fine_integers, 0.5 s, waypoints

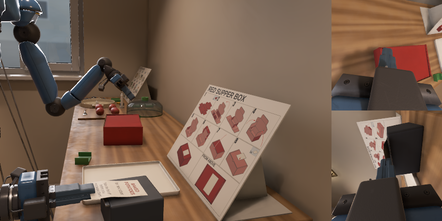R 457 -662 85, 97 24 0, 0 0 -100, 0. L 564 151 158, 60 -44 -67, -28 -90 34, 0. Base. Camera 527 -1199 359, 15 97 -19, 99 -15 4
45683,-66163,8477,-13124,10282,-10306,14,56396,15128,15780,25221,-1979,9650,0,0,0,0

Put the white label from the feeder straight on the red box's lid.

47745,-60460,14489,-13394,10739,-10303,0,56344,15161,15812,25213,-1980,9661,33,-11,3,0
